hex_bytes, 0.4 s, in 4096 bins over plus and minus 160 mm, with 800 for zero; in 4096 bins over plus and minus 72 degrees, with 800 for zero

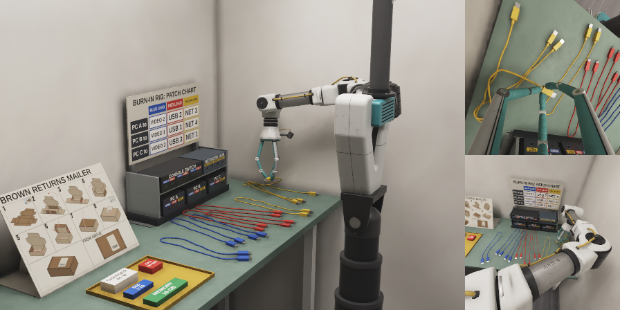R 148 691 2354, -3 97 -23, -59 -20 -78, 9, tips 0 -9 199, 15 5 203, -7 4 200. Base. Camera 781, 0 25 97, 100 0 0

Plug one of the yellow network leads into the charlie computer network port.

A046F47DF8658B04B7FFF8008018098008008008067F07F7800800800
